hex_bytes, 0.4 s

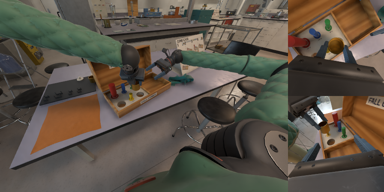R 49 322 562, -84 36 -40, -43 0 90, 110. L -49 320 450, 5 87 49, 99 1 -11, 48. Base. Head -29 43. Camera 464, 0 68 73, 100 0 0

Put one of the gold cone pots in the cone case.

7FE8048018008008000007618B3ACD800800800A7E800800800800800
